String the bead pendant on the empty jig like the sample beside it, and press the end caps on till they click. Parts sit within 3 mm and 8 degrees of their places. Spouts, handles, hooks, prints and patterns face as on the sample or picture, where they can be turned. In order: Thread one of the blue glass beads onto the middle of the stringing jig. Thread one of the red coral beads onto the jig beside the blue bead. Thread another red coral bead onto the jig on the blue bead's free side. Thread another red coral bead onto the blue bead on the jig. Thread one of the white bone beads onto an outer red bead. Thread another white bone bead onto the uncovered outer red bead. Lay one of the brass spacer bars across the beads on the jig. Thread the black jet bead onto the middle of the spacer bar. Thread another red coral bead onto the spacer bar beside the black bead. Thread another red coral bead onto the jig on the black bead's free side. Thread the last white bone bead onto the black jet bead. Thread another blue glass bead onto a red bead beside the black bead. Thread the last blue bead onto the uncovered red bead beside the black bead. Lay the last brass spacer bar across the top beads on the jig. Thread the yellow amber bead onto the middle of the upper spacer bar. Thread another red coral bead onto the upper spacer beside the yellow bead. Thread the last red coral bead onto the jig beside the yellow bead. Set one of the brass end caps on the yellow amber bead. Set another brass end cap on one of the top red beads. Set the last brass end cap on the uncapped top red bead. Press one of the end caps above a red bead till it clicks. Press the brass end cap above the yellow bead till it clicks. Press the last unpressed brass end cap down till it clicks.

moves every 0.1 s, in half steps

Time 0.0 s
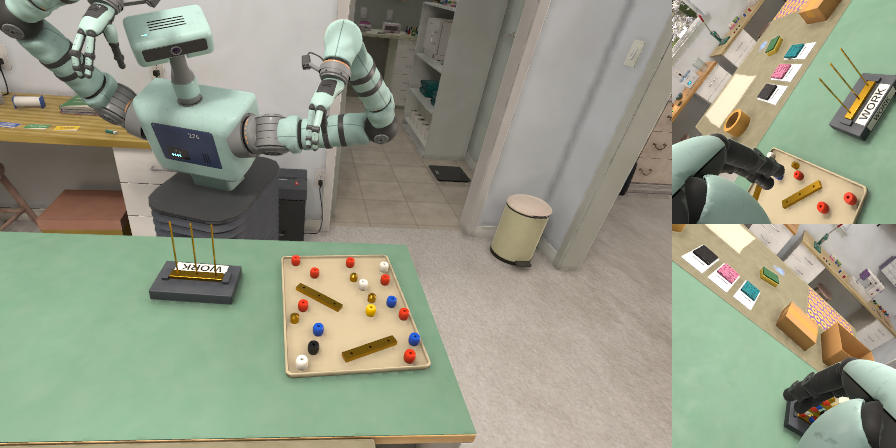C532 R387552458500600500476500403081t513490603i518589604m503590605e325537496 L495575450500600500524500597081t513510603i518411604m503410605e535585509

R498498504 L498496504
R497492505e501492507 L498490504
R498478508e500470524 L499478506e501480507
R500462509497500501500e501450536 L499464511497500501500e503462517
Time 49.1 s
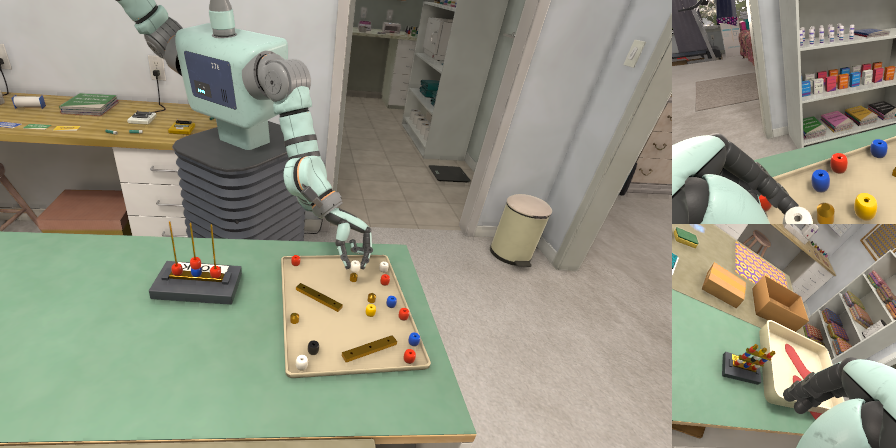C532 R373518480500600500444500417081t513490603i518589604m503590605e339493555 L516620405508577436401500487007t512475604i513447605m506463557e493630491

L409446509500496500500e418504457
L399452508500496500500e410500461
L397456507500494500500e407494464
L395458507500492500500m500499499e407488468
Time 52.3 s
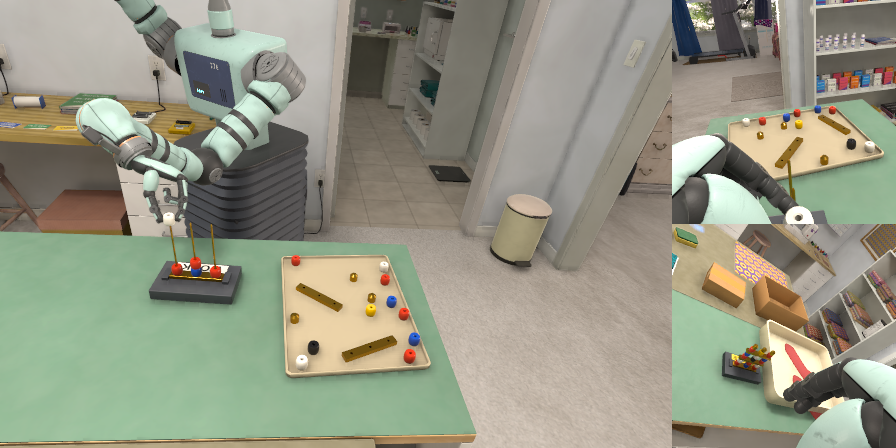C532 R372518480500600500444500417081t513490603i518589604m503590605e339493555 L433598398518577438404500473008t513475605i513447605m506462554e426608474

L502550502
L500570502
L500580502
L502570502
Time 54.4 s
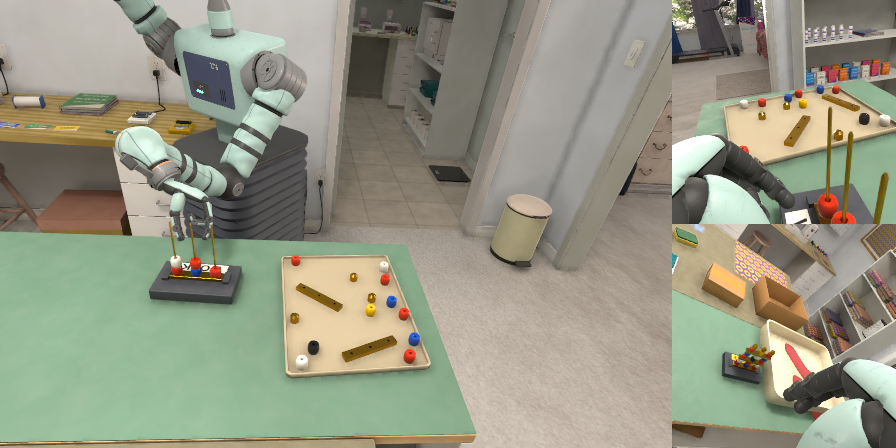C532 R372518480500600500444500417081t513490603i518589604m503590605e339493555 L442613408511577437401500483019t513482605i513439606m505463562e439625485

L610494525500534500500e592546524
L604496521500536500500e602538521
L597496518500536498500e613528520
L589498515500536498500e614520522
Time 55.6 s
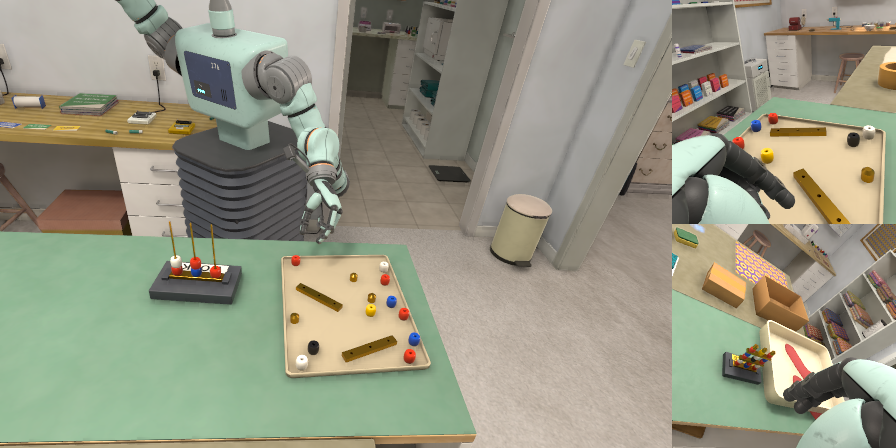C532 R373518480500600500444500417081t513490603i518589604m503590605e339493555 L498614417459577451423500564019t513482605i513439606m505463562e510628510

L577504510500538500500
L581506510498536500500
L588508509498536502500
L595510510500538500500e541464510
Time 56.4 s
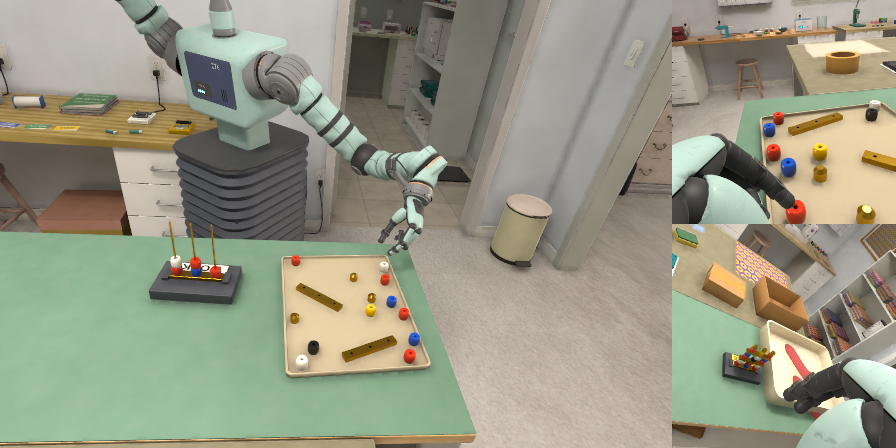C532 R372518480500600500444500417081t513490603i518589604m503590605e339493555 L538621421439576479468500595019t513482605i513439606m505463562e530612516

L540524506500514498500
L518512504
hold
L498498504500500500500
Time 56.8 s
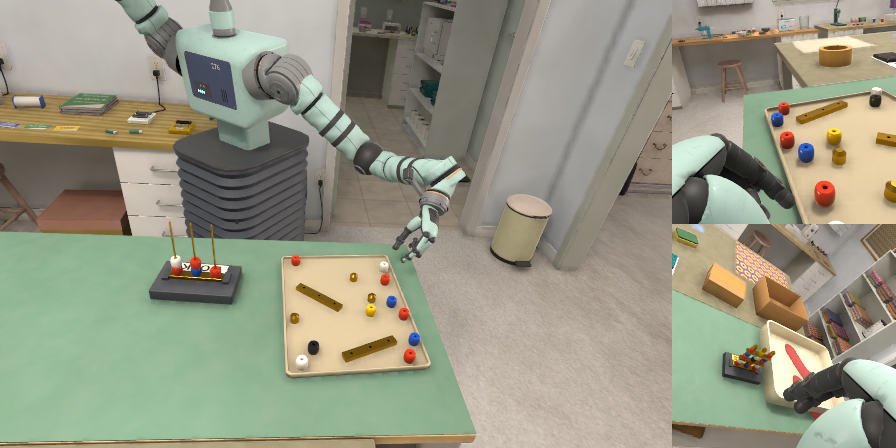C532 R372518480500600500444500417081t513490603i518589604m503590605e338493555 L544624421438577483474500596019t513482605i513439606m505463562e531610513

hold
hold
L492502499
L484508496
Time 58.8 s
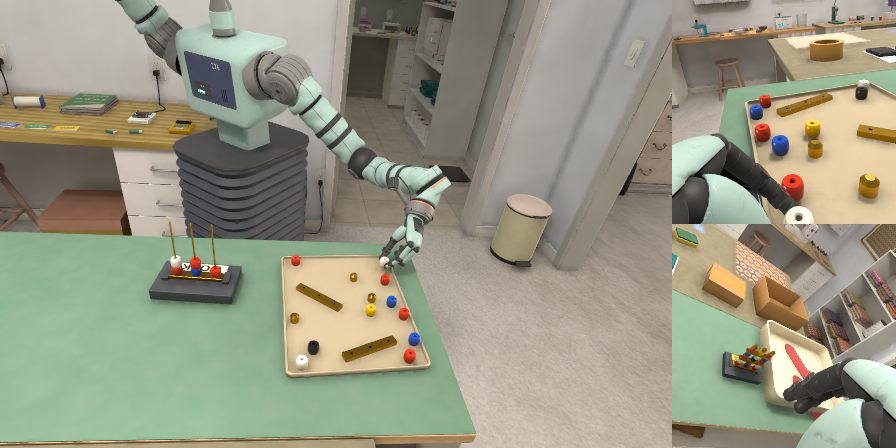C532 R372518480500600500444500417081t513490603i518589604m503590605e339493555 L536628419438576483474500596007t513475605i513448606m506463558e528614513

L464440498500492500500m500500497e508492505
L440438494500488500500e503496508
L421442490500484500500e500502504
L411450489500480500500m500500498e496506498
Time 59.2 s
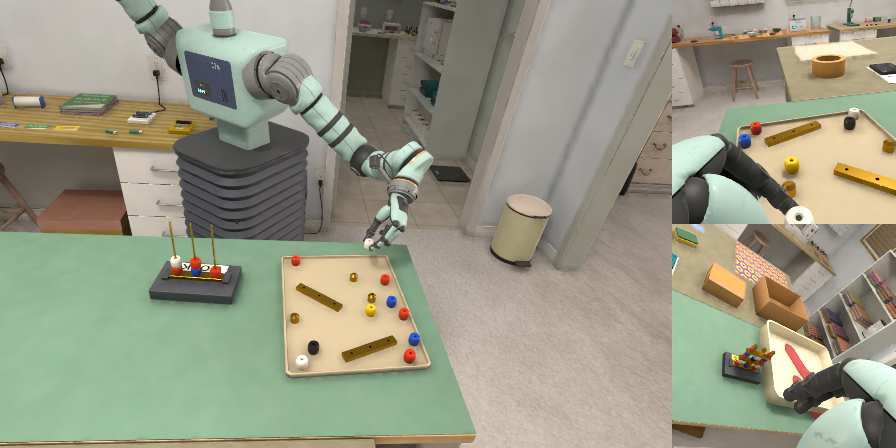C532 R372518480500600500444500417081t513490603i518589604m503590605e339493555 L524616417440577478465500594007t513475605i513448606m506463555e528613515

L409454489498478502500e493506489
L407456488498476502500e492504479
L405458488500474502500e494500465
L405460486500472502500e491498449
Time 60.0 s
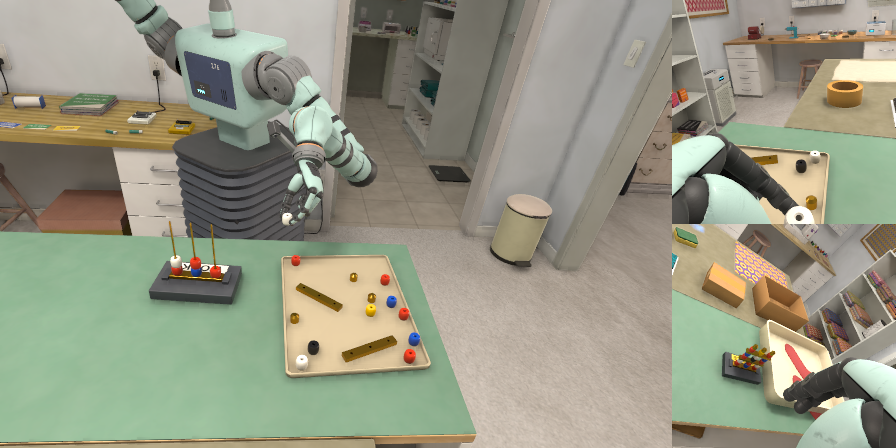C532 R372518480500600500444500417081t513490603i518589604m503590605e339493555 L482600409454577456431500572007t513475605i513448606m506463553e523611493

L405468484500478502500e448480398
L407470482500482502500
L411472481500486500500
L431480483500490500500
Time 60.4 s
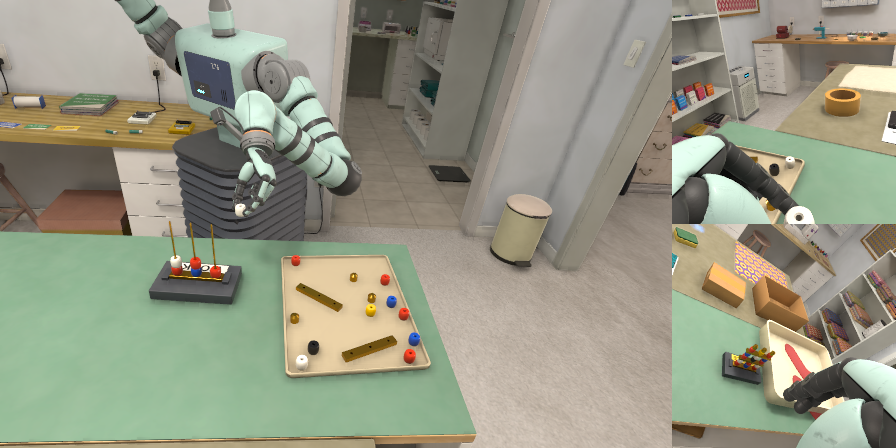C532 R372518480500600500444500417081t513490603i518589604m503590605e339493555 L462594404461577449421500561007t513475605i513448606m506463553e509608472

L457488490500494500500
L480492496
hold
hold
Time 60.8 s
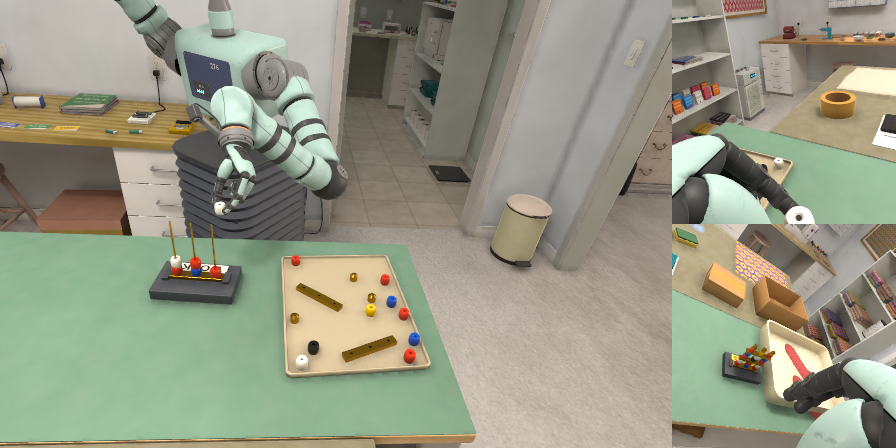C532 R372518480500600500444500417081t513490603i518589604m503590605e339493555 L456593402462577448419500559007t513475605i513448606m506463553e503608467

hold
L494498497
L489498491
L487498487
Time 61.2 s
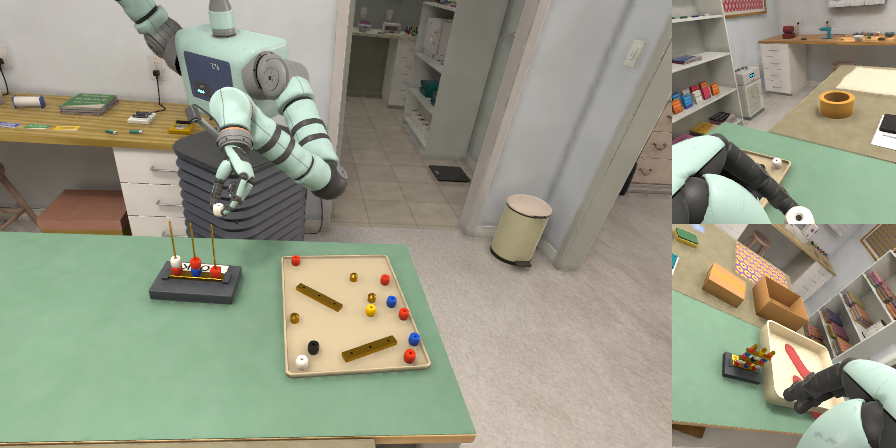C532 R372518480500600500444500417081t513490603i518589604m503590605e339493555 L455593401462577448419500559007t513475605i513448606m506463553e502607466

L488500485
L491502489
L492502495
L496504500
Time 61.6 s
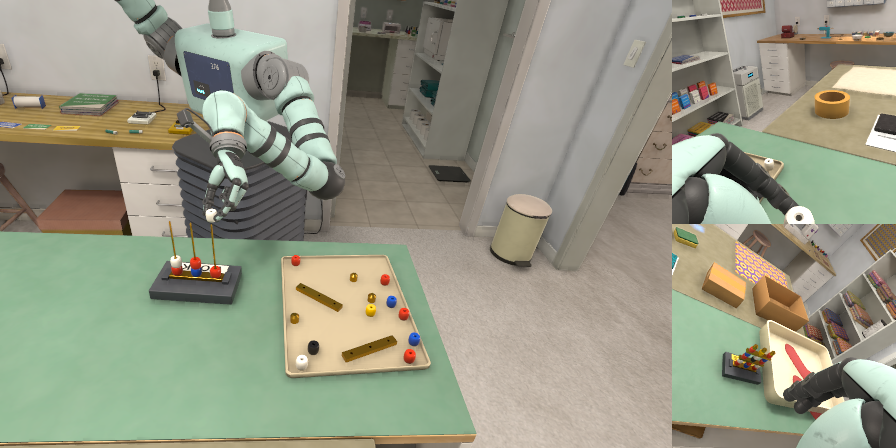C532 R372518480500600500444500417081t513490603i518589604m503590605e339493555 L453594398462577448419500559007t513475605i513448606m506463553e501606465

L498506502e493510505
L500510502e489516507
L500514502e491520511
L500532504e490530521
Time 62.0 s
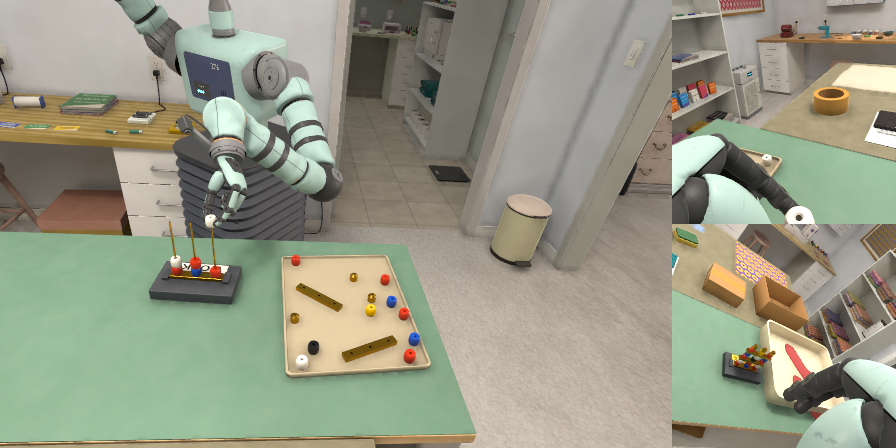C532 R372518480500600500444500417081t513490603i518589604m503590605e339493555 L452598398462577448419500559007t513475605i513448606m506463553e500610467

L500550504e501528528
L500568504e521518532
L500580502e529510531
L500570502e524508525
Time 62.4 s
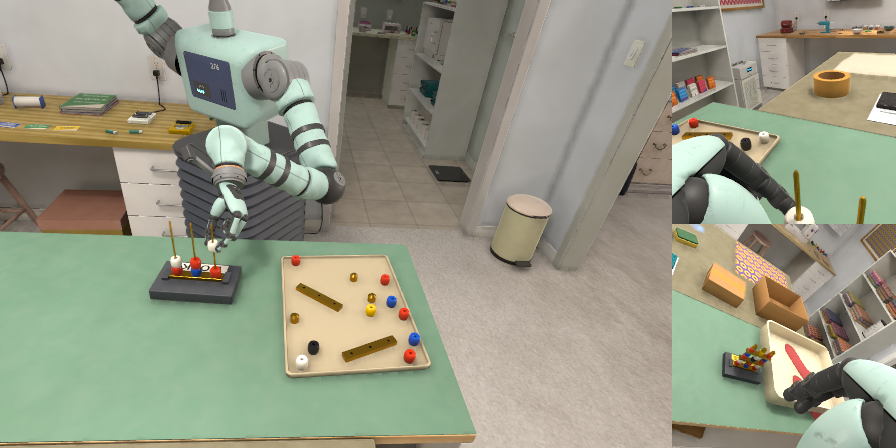C532 R372518480500600500444500417081t513490603i518589604m503590605e339493555 L452613398462577448419500559007t513475605i513448606m506463553e503614474

L500552504t500493498i501507498e514506518
L500528504t500498500i500502500e507502509
L500508504t500501500i500499500e502500502
Lt500501500i500499500e498498500
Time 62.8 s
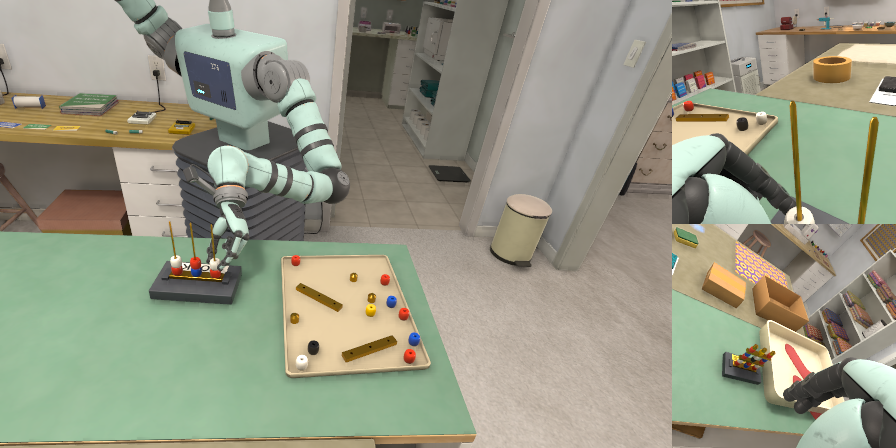C532 R372518480500600500444500417081t513490603i518589604m503590605e339493555 L452621398462577448419500559009t513476605i513447606m506463553e505615476

Lt500502500i500498500
Lt500502500i500498500
L500494502t500504500i500495500m500500501
L505488509t500502500m500501504
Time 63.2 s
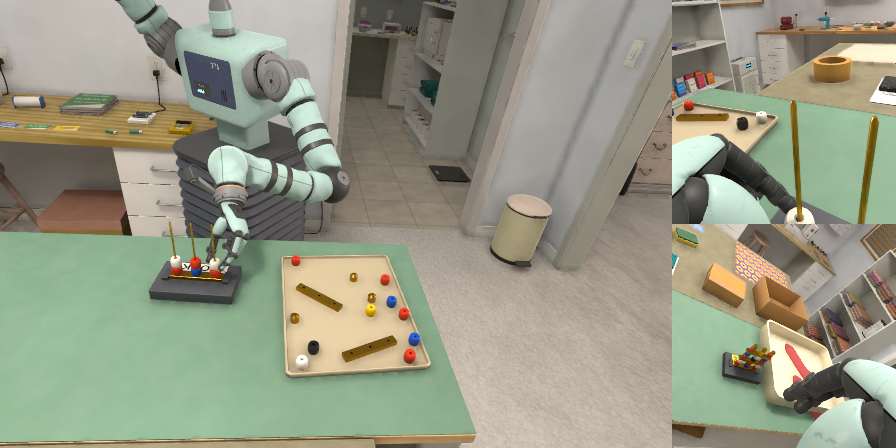C532 R372518480500600500444500417081t513490603i518589604m503590605e339493555 L452621398462577448419500559013t513478605i513444606m506463554e505615476

L510480517m500500503e495514512
L516474524i500499500m500500505e488524517
L519468528500498500500m500500505e494516517
L529462533m500500505e506506517
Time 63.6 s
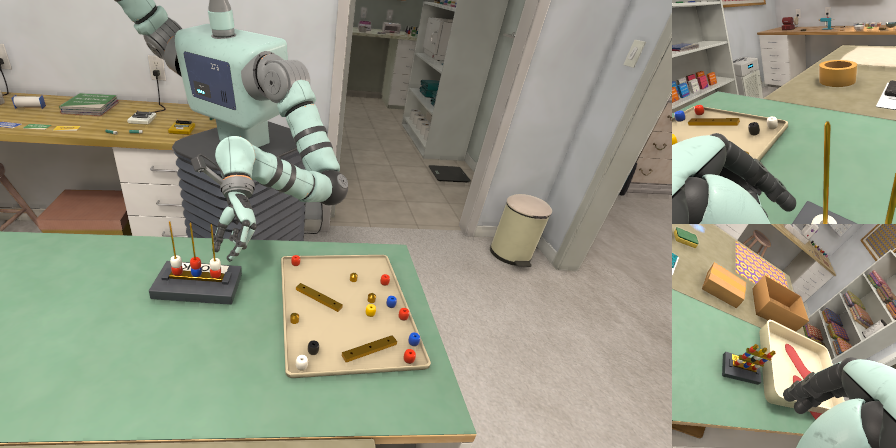C532 R372518480500600500444500417081t513490603i518589604m503590605e339493555 L456616402462577448419500559015t513480605i513441606m506463559e504619480

L535458536m500501503e516500516
L531468529m499500502e513502511
L520476518
L509486511
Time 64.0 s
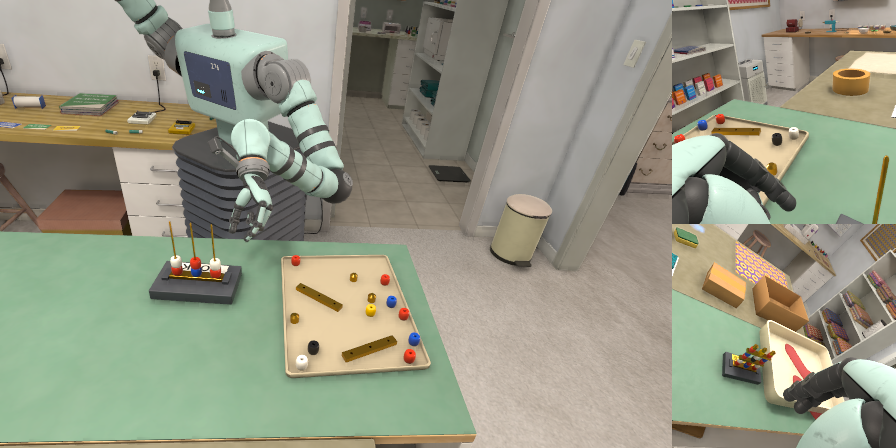C532 R373518480500600500444500417081t513490603i518589604m503590605e339493555 L462609408462577448419500559015t513480605i513441606m505464562e507619483

hold
L500496502
Li500501499
hold
Lt500503500i500496500
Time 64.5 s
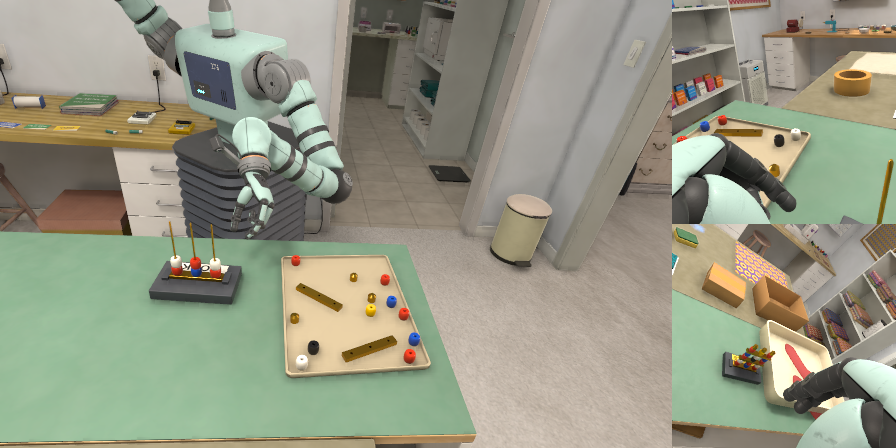C532 R372518480500600500444500417081t513490603i518589604m503590605e339493555 L463609408462577448419500559014t513480605i513442605m505464562e507619483

Lt500512501i499485502
Lt500523500i500475500
Lt500526499i500475498
Lt500521497i500483497
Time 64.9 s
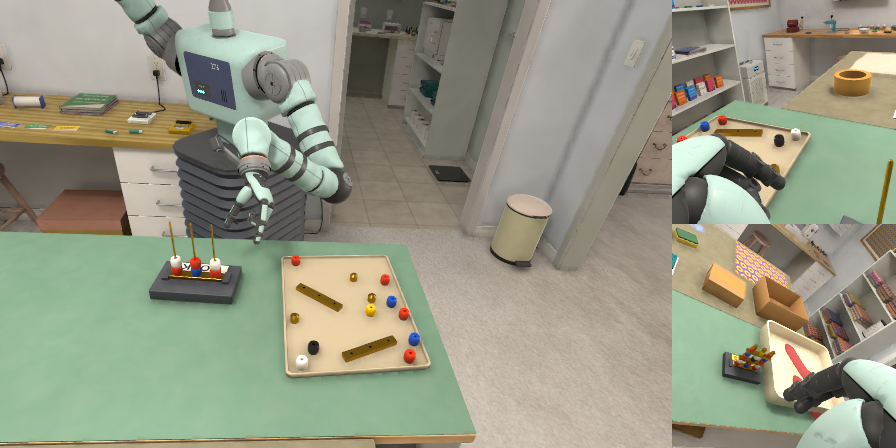C532 R372518480500600500444500417081t513490603i518589604m503590605e339493555 L463609408462577448419500559051t513503605i513416605m505464562e507619483

hold
Li500497499
hold
L502496502500502500500t500493501i500503501
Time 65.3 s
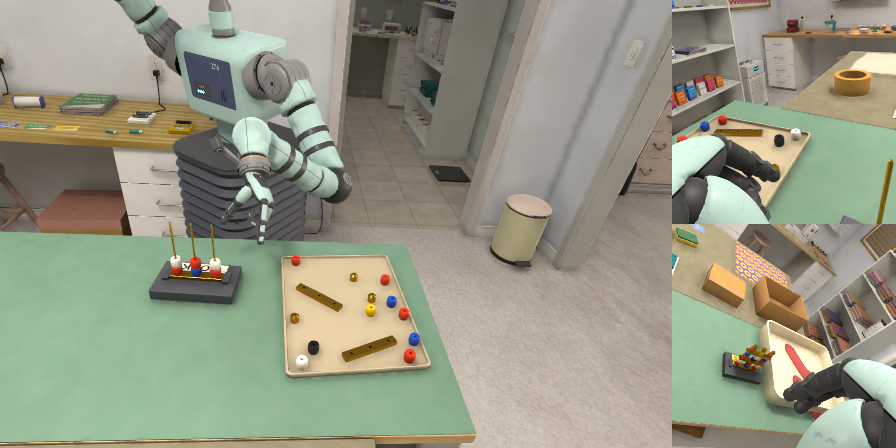C532 R372518480500600500444500417081t513490603i518589604m503590605e339493555 L463609408462577448419500559060t513510603i512411604m505464562e507619483

L512498497500508496500t500490499i500508501
L525502493501516492500t500486494i500511496
L537504488501524486500t500486487i500512491
L546504485502530484500t500490488i500511486
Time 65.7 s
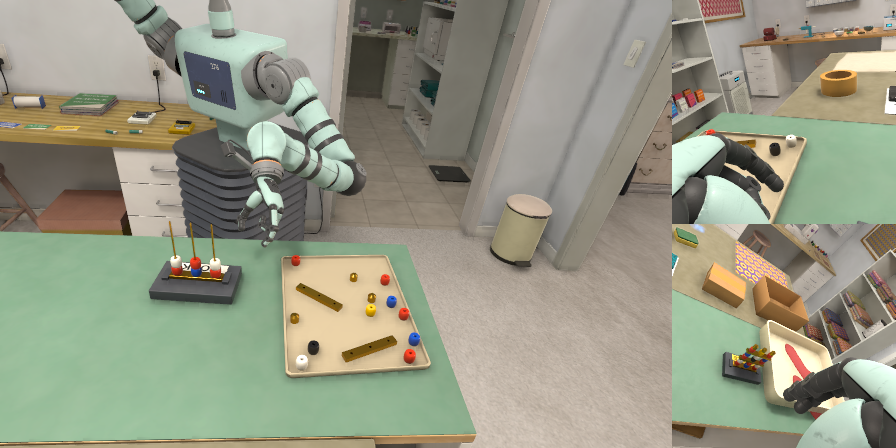C532 R372518480500600500444500417081t513490603i518589604m503590605e339493555 L469610406461580455429505570036t512493596i513426599m505464562e516614485

L544504484504534484500t501490492i500510490
L538502486504534482500t502489497i501510495
L531502487502534482500i501510499
L529504489502534482500i501505500
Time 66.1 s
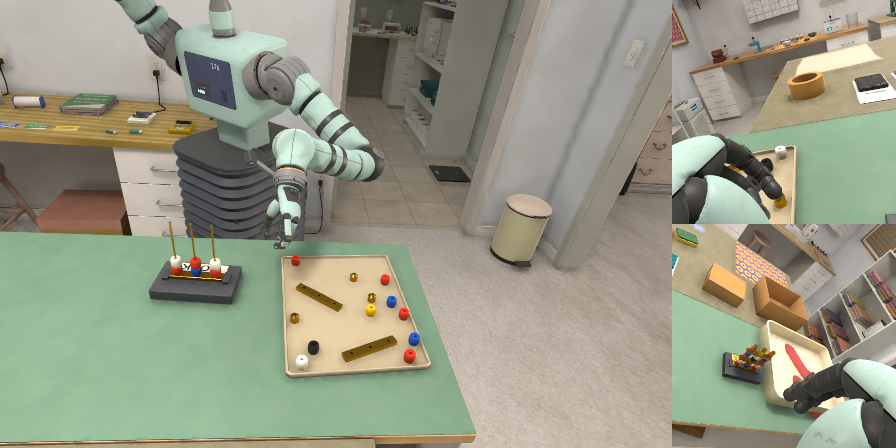C532 R372518480500600500444500417081t513490603i518589604m503590605e339493555 L477612402462586467450511586019t514482591i514438592m505464562e527605490

L529504491502532482500i501505500
L527502491502532482500i500504500
L525502491504534482500i500503500
L525504491504534482500t500498500
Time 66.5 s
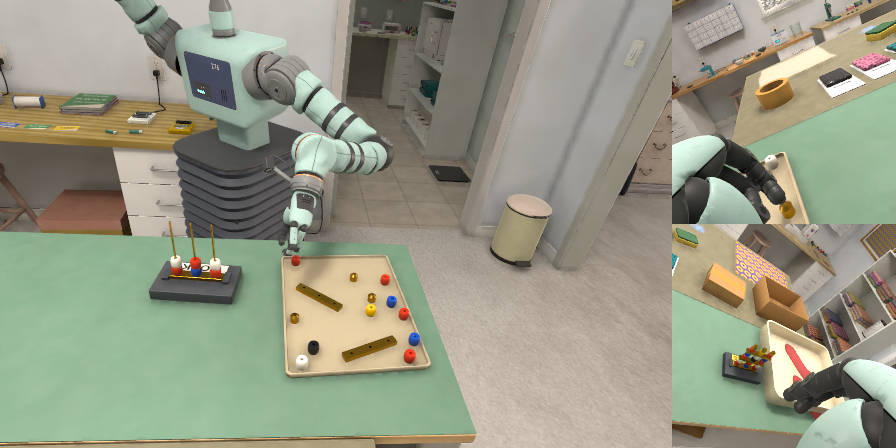C532 R372518480500600500444500417081t513490603i518589604m503590605e339493555 L484614400467592479476514596015t514480591i514442592m505464562e532598492

L523504490502534482500t500500499i501502499
L523504490502534482500t500497498i501505498m501500498
L525504493504534482500t500501500i500501500m501500500
L525506493504534482500t500498500i500502500m500500499
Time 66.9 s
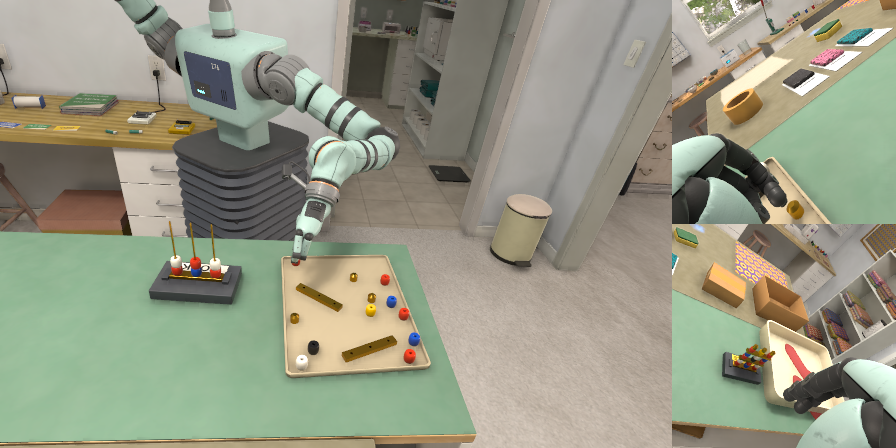C532 R372518480500600500444500417081t513490603i518589604m503590605e339493555 L489616398476596489503512599012t514479590i515445591m506464562e535591491

L525506491502534482500t500500501i499498501m500500501
L525508491502532482500
L527510491504532480500
L529512489504534480500i500499500
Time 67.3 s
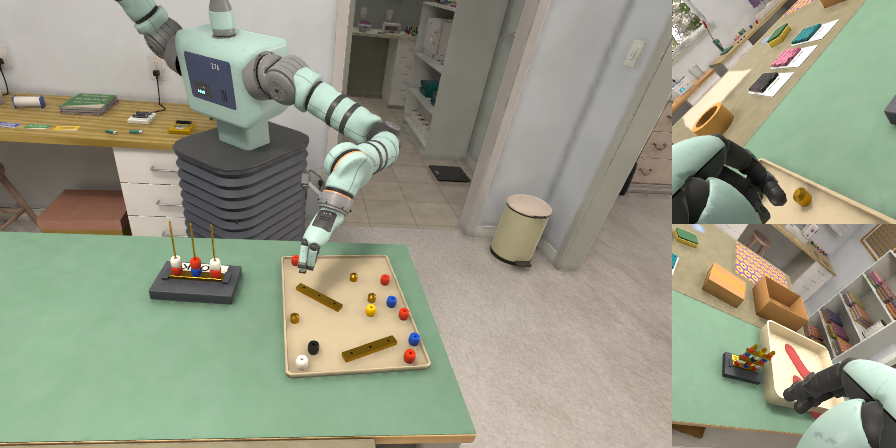C532 R372518480500600500444500417081t513490603i518589604m503590605e339493555 L496619395487599496530508595013t514478591i514443592m505464562e535587487

L533518489502534482500
L533524489502532482500
L527526493502528484500
L519522496501520488500
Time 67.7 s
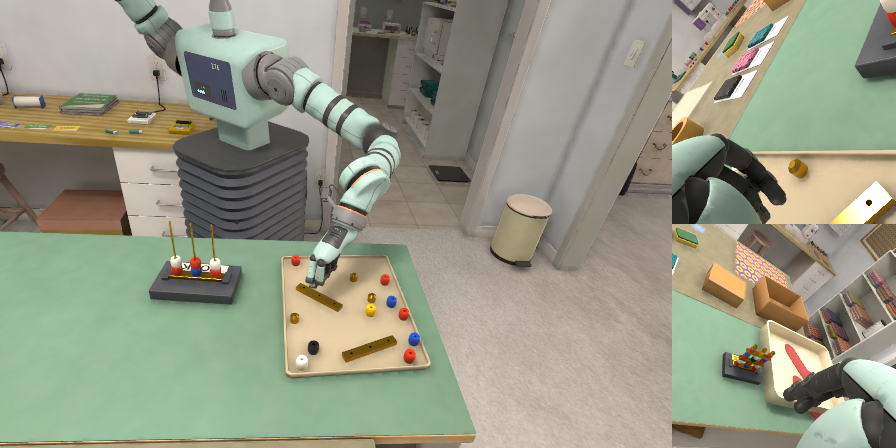C532 R372518480500600500444500417081t513490603i518589604m503590605e339493555 L503625393498600499551501586013t514478591i514443592m505464562e533587483

L510510499501510494500
hold
L500496504
hold
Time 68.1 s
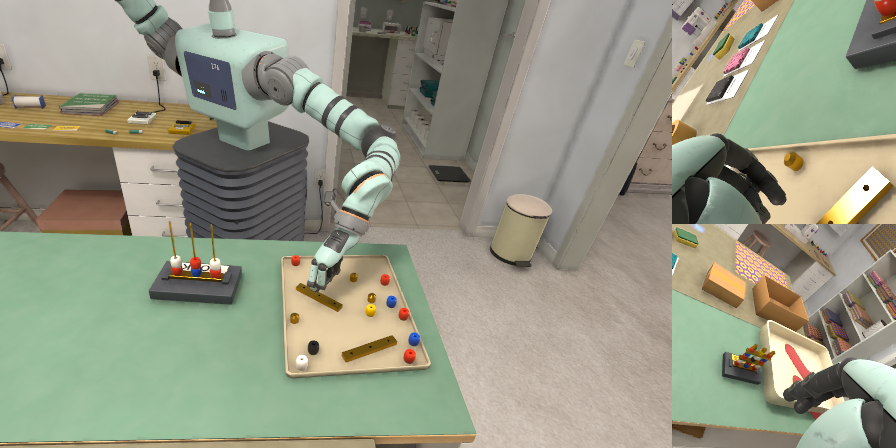C532 R372518480500600500444500417081t513490603i518589604m503590605e339493556 L503626392500600500553500585013t514478591i514443592m505464562e532588482

hold
hold
L498504504
L493514505
L491526507
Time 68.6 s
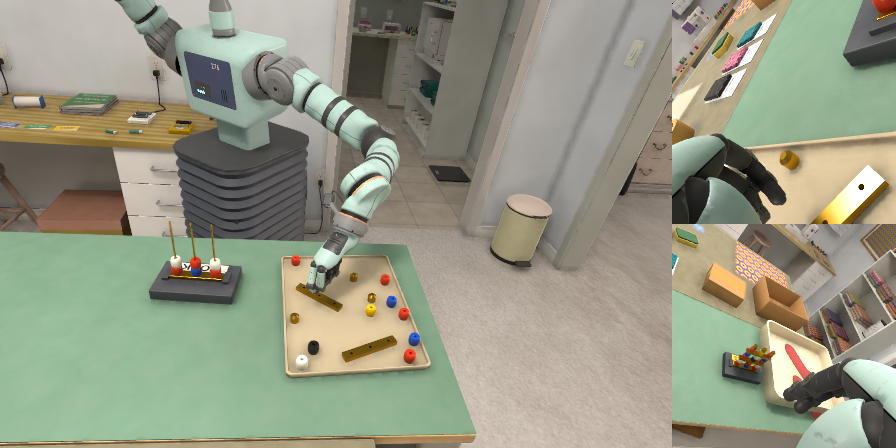C532 R372518480500600500444500417081t513490603i518589604m503590605e339493555 L503628393500600500553500585013t514478591i514443592m505464562e532589483

L493534509
L495530508
L497526506t500497500i500503500
L498514502t500495500i500505500
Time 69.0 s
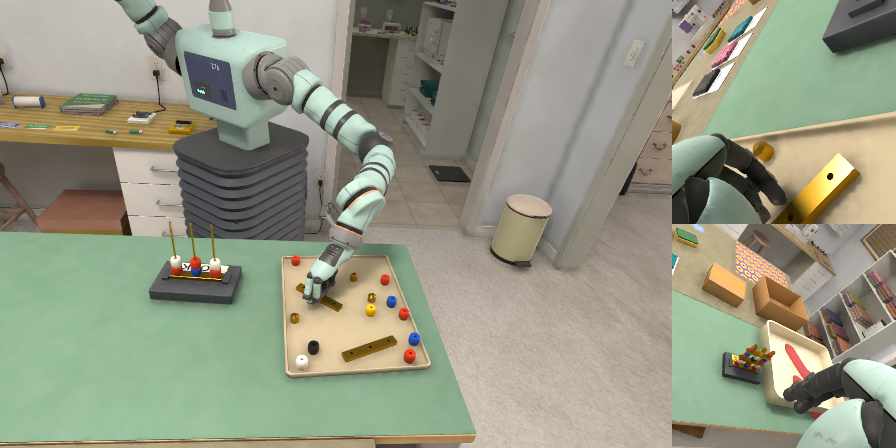C532 R372518480500600500444500417081t513490603i518589604m503590605e339493555 L502636394500600500553500585012t514478591i514443592m505464562e531593484

L498502502
L500498504i501505500
Li501505500
Lt500498500i500501500
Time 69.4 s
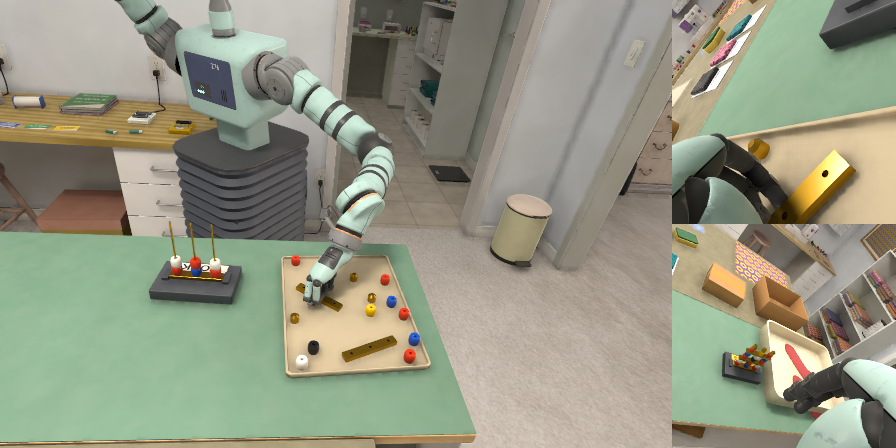C532 R372518480500600500444500417081t513490603i518589604m503590605e339493555 L502636393500600500553500585006t514474591i515448592m505464562e530593484

Lt500501499i500502499
Lt501497498i501504498m500500498
L500498502t501495497i501507497m500500497
Li501506497
Lt501494497i501507497m500500497
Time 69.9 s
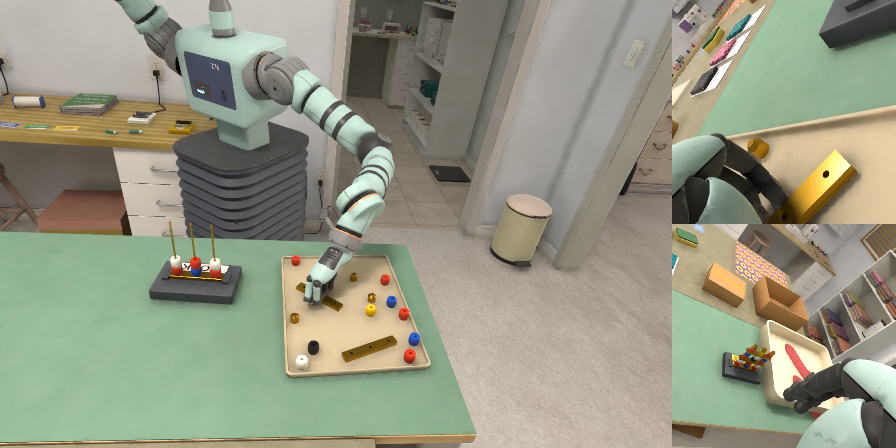C532 R372518480500600500444500417081t513490603i518589604m503590605e339493555 L502637393500600500553500585005t515474590i515449591m505464560e530593484

L500492502m500500497
L500478502
L498462504m500500497
L495446512500496500500
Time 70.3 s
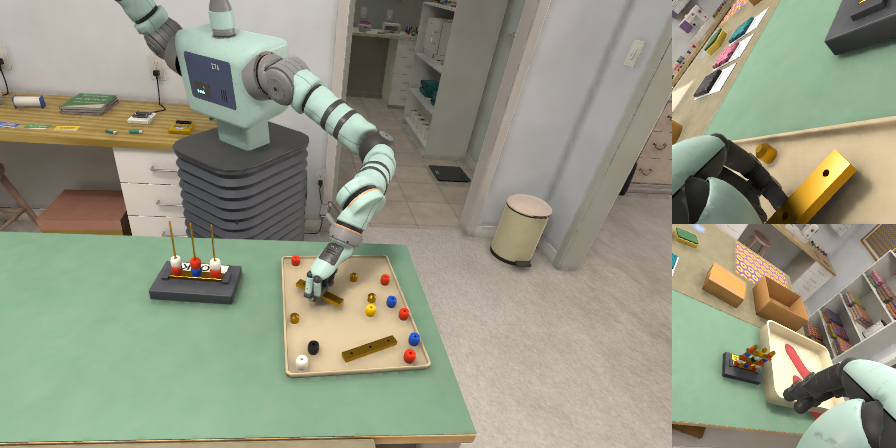C532 R372518479500600500444500417081t513490603i518589604m503590605e339493555 L502633393500600500553500585005t515474590i515449591m505464557e531591484

L486434521500492500500
L467424525500488500500m500500498e517462506
L451420525500486500500
L437424522500482500500
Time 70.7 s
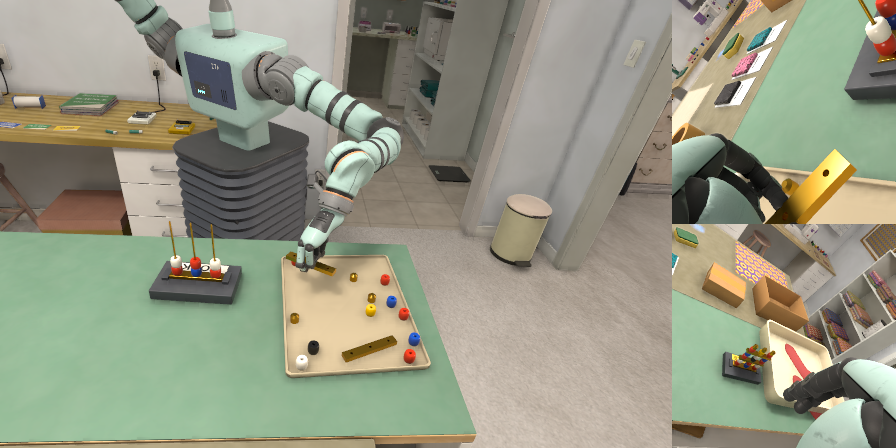C532 R372518480500600500444500417081t513490603i518589604m503590605e339493555 L495618398500600499546500589005t515474590i515450591m506463554e535582485

L428432517502478500500m500499499
L422438514502474502500
L418442512500472502500
L413448509500472502500
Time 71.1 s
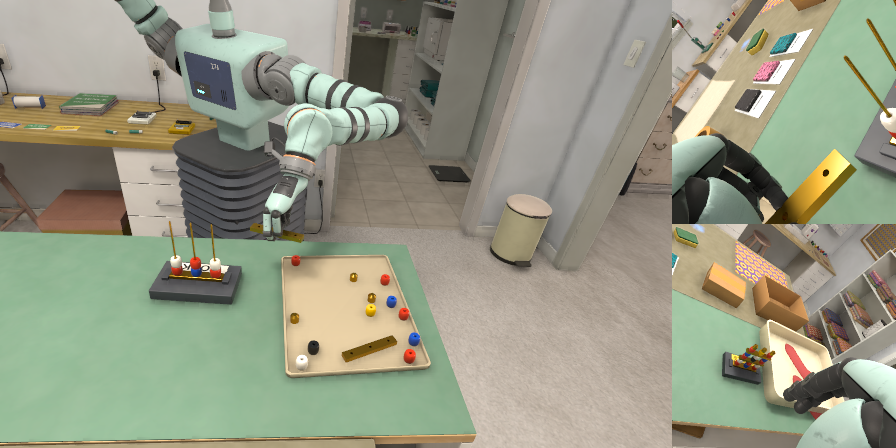C532 R372518479500600500444500417081t513490603i518589604m503590605e339493555 L478604400501600500528500596006t515474590i515450591m505463553e534567478

L409452507500474502500e457408447
L419460504500476502500e451430449
L432468499500480502500e453498447
Re501502494 L428478495500484502500e448552438
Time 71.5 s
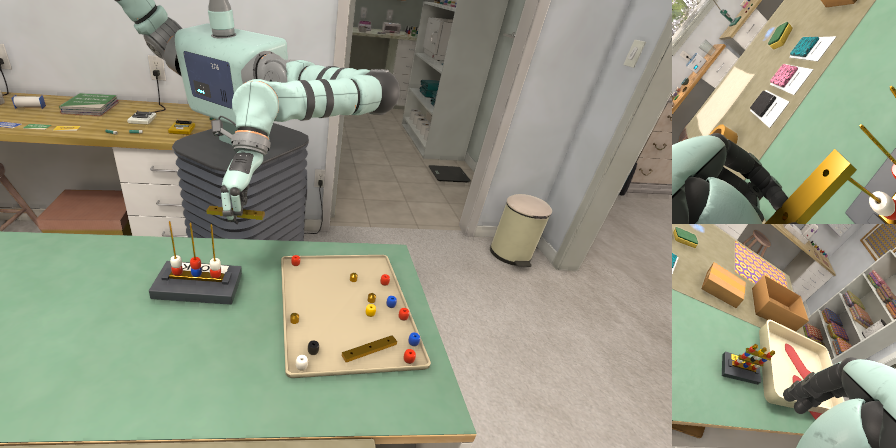C532 R372518480500600500444500417081t513490603i518589604m503590605e339493555 L461597401501600500510500600006t515474590i515450591m505463553e524555467

L417488489500486502500e431566431
L419494488500488502500
L439500490498492500500
L466502495498496500500
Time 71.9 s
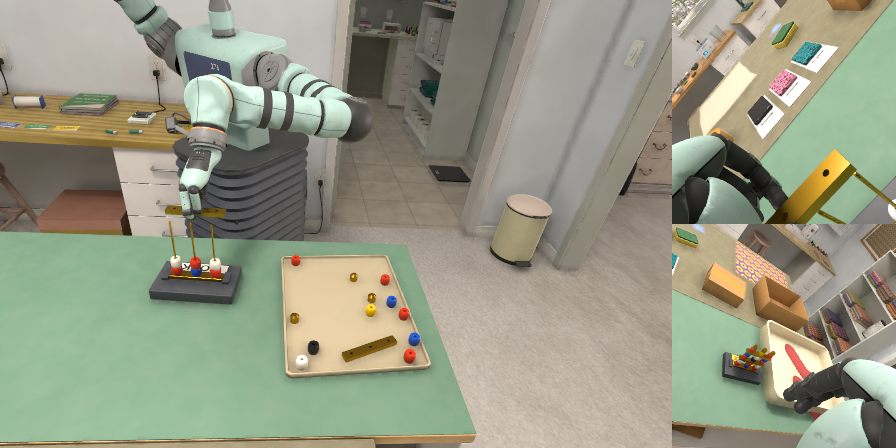C532 R372518479500600500444500417081t513490603i518589604m503590605e339493555 L445596397500600500501500600006t515474590i515449591m505463553e511566455

L488500501
hold
hold
hold
